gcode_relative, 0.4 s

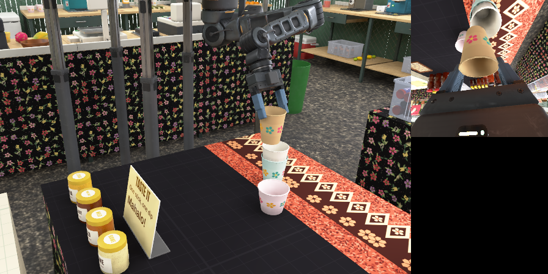R 609 -546 258, 37 -35 -86, 69 73 0, 75. Camera 698 -1639 658, -24 88 -41, 96 27 1

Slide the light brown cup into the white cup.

G91 G1 X12.4 Y22.6 Z-9.2 A0.2 B0.3 C-0.7 S73.8
